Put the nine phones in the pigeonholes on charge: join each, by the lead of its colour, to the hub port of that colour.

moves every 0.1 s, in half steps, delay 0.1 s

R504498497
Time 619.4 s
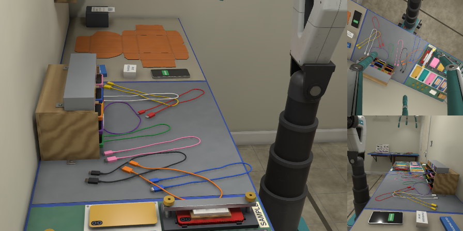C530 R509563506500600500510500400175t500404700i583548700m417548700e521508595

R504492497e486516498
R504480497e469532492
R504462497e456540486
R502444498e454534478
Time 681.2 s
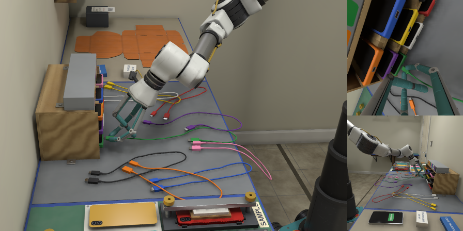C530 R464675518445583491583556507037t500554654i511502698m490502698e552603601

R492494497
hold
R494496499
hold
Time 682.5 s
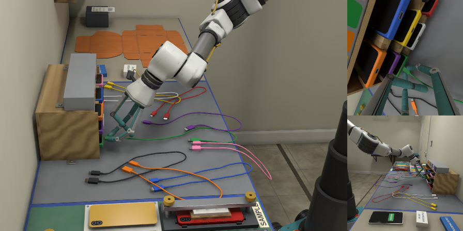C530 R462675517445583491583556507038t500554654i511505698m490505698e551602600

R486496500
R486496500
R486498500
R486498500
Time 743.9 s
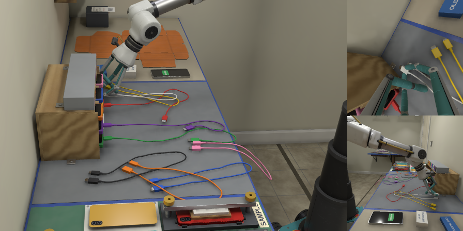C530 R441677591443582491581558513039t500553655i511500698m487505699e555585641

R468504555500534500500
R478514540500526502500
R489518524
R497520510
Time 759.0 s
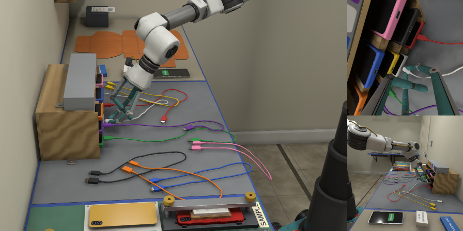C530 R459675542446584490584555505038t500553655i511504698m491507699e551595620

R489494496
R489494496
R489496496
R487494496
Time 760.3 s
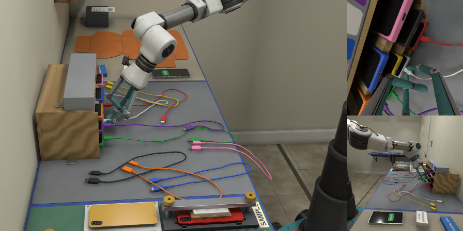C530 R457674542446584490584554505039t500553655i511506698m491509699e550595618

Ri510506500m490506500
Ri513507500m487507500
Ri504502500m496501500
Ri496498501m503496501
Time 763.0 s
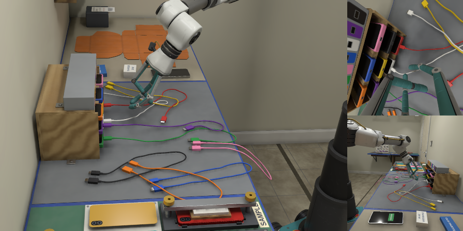C530 R475666557444583497583556496046t500553655i516509699m485509700e556590638

R557488627504532499500
R557486627504532501500
R555486627504532501500
R553488626504532501500
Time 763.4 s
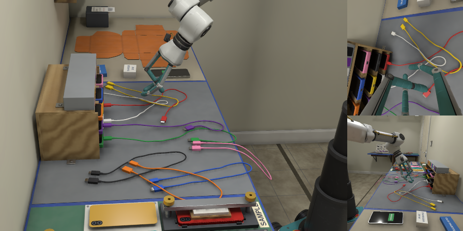C530 R484664577444583507581556483046t500553655i516509699m485509700e561584651

R534494622504530499500e527438559
R509498616504528499500
R474506601504524499500
R448512584504518499500
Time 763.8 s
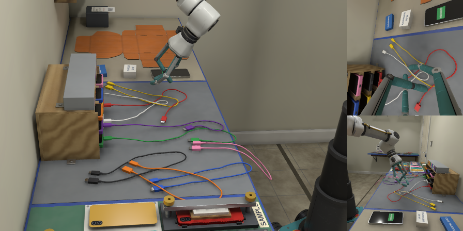C530 R489663598446582518577557471046t500553655i516509699m485509700e566574661

R427516567502512500500
R415518555502508502500
R412518549500508502500
R412518547
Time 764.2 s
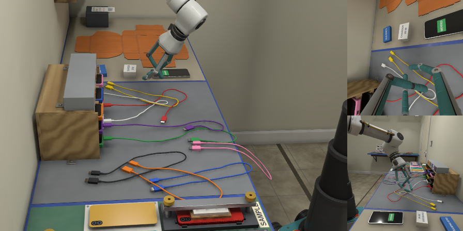C530 R481666609448582523575557466046t500553655i516509699m485509700e566574661

R417516542500506502500
R427514539
R440512531500504500500
R451510525500504502500
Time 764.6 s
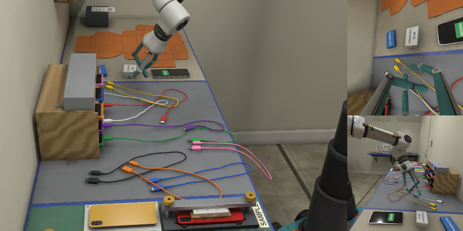C530 R466669616448582525574557464046t500553655i516509699m485509700e564578657

R464506517
R476504514
R487500508
R495500505
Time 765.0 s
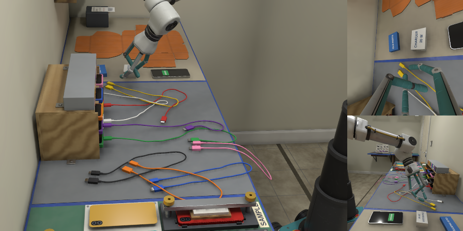C530 R460671620448582526573558463046t500553655i516509699m485509700e563579655

hold
hold
hold
hold
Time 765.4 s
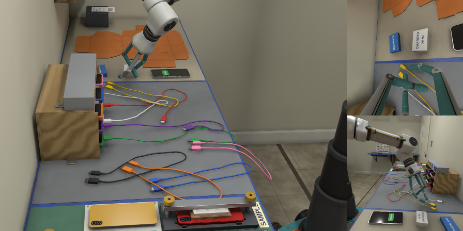C530 R459671620448582526573558463046t500553655i516509699m485509700e563579655

R490502499
R478510501502498500500
R460520504502496500500
R450526505500494500500
R450530505500494500500
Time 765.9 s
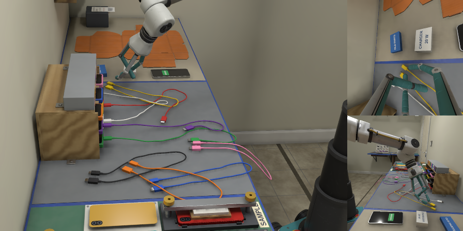C530 R454674621448582525573558464046t500553655i516509699m485509700e561582651

R458530506
R475528506
R489522506
R501518506
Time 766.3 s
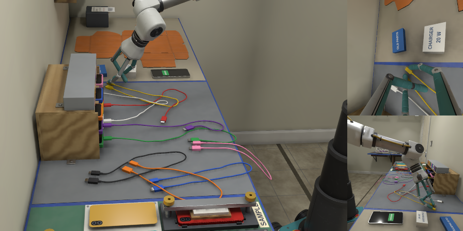C530 R449678621448582524574557465046t500553655i516509699m485509700e559585647

R505512509
R507508507
R505508503
R504508501m499500500
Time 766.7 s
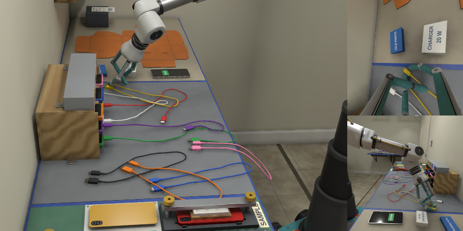C530 R449680622448582524574558466046t500553655i516509699m485508699e559586647

R502510500m499501500
R502510500i499500501
R502510498i499501501m498503500
Ri499502502m498504501
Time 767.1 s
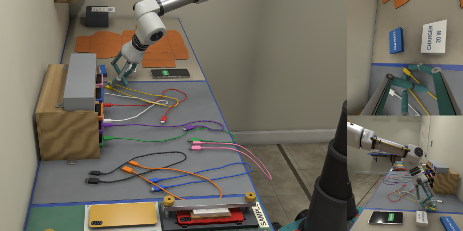C530 R449681623447582524574558466044t500553655i515507699m485507699e560586646

Ri500505502m497506502
Ri501508503m497508503
Ri502510503m496510504
Ri503511503m496511504
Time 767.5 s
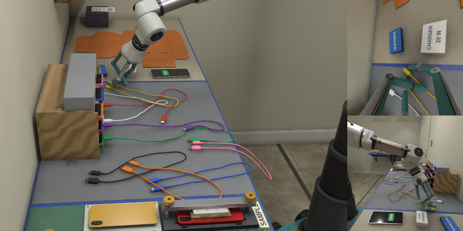C530 R449681623447581524574558466044t500553655i515507700m485508699e559587646

Ri504512503m495512504
R504512499i490500500m509499501
Ri476490491m522489491
hold
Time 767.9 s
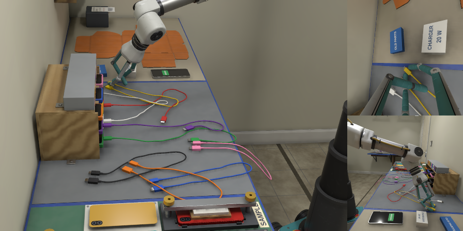C530 R449681622447581524574558466040t500553655i512507700m489507701e559586646

Ri484497494m517497493
Ri485502496m517502495
Ri485502496
hold
hold
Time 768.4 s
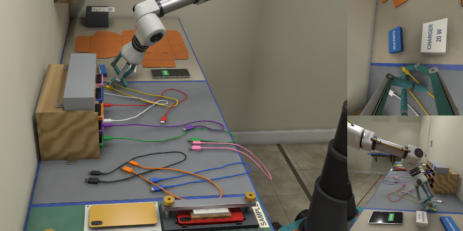C530 R449682623447582524574558466036t500553655i510502698m490502698e559587646

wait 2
R504494499500498500500
R504486497500496500500
R506474497500494500500
R509458493500492500500
R514440482500486500500
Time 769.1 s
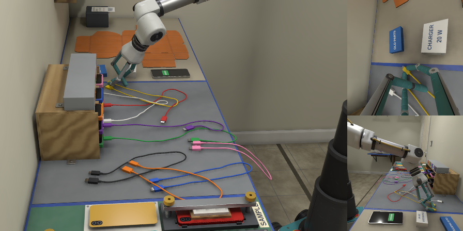C530 R449682622447582523575558467037t500553655i511504699m490504699e560586647

R520428471500478500500
R530420453500470500500
R535416438500462500500
R542416427500456500500
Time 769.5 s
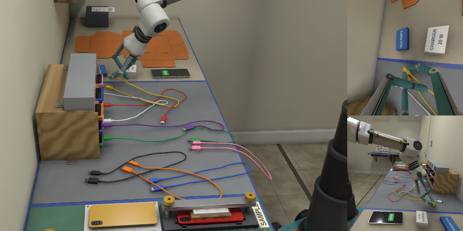C530 R451672619445582519577558474037t500553655i511504699m490504699e561581652

R544420417500452500500
R547430408500452500500
R548442400500452500500
R547456392500452500500
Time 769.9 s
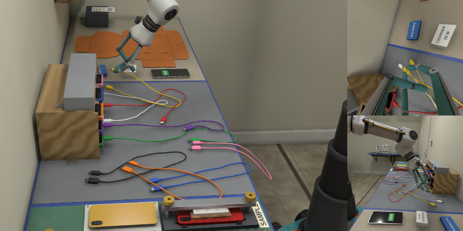C530 R457660605442581504581558495037t500553655i511504699m490504699e564573659

R546468386500452500500
R545478382500454498500
R547484380500458498500e487512482
R545488380500468500500e482518472
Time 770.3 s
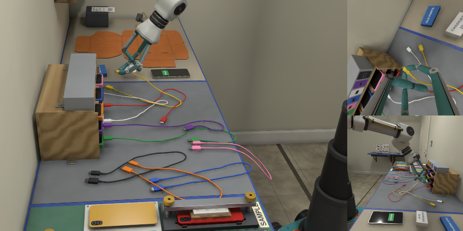C530 R463655589443581492581558512037t500553655i511504699m490504699e563573659

R543494380500478500500
R539498379498492500500
R535504382500502500500
R535506380500512500500
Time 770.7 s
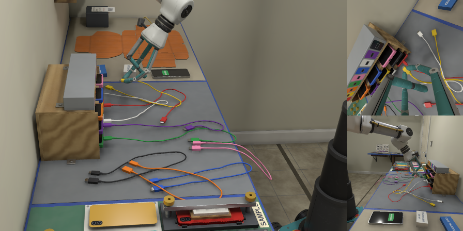C530 R469655568445582484578558523037t500553655i511504699m490504699e559579651

R533508380500518500500
R533510380500520500500
R529510383500522500500
R517516394500524502500
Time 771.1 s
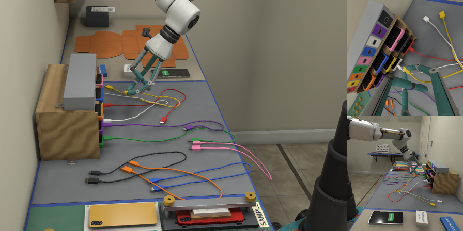C530 R473656551444582488580557517037t500553655i511504699m491504699e554588637

R499524411500524502500
R476528447
R457528484
R449522510500498498500
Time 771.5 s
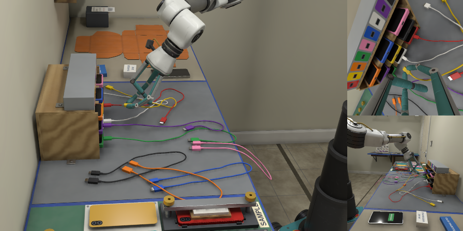C530 R473660539443582495581558508037t500553655i511504699m491505699e551594624

R451516521500490498500
R461510522501484496500
R470506518502482498500
R480502513500484498500
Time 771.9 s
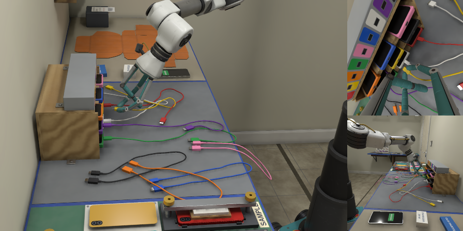C530 R465664541444583492582556512037t500553655i511504699m491505699e551593624

R485500510
R493498505500492500500
R496498503500496500500
hold
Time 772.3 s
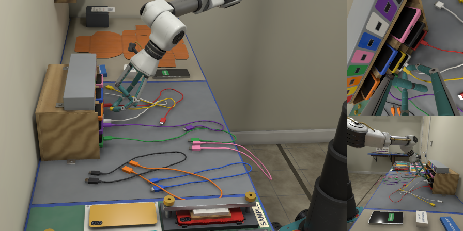C530 R463664543445583489581556517037t500553655i511504699m491505699e551592625

hold
hold
R502494498503502504500
R499494496505504505500
R497494494
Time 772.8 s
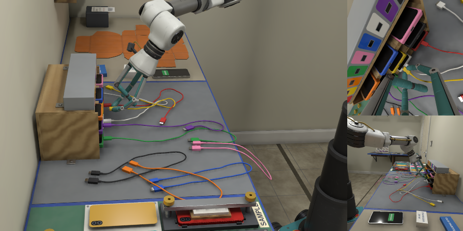C530 R462664543445583489581556517037t500553655i511504699m491505699e551592625

R493494495503504504500
R493496495
R493496497
R496496499
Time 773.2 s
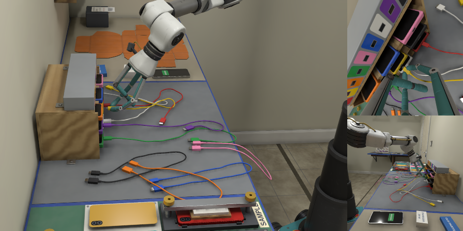C530 R461664542444582491580557517037t500553655i511504699m491505699e550592624

R496496499
R496496499
R496496499
R494496499
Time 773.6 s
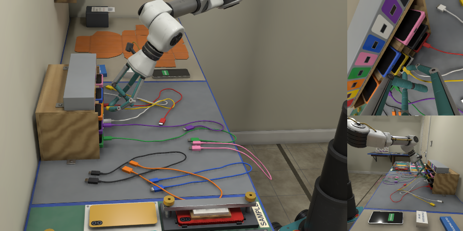C530 R460664542443582492580557517037t500553655i511504699m491505699e550592623

R493496497
R492496497
R492494497
hold
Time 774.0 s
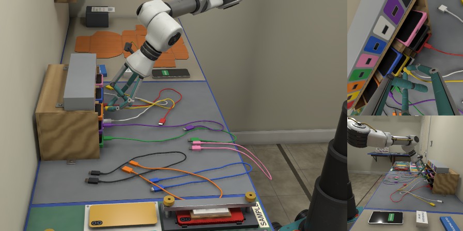C530 R459663542443582492580557517038t500553655i511506699m491506699e550592622

hold
hold
hold
R497498496
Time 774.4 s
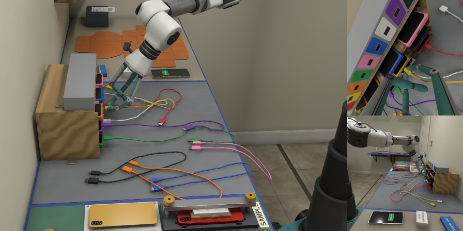C530 R458663542444582492580557517039t500553655i511507699m491508699e549592622

R497496496
R495496497
R493494497
R491496495
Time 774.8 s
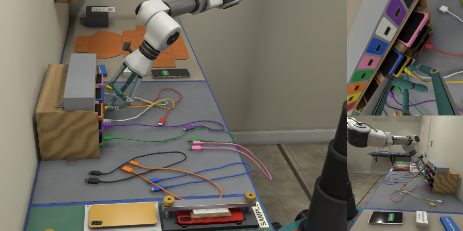C530 R458663542444582492581557517039t500553655i511507699m491508699e549592621

R489496496
R487496496
R487496496
R485496496
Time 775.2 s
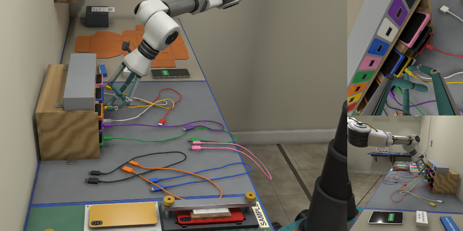C530 R457663542444582492581557517041t500553655i512509699m491510699e549592621

hold
R488498498
hold
hold
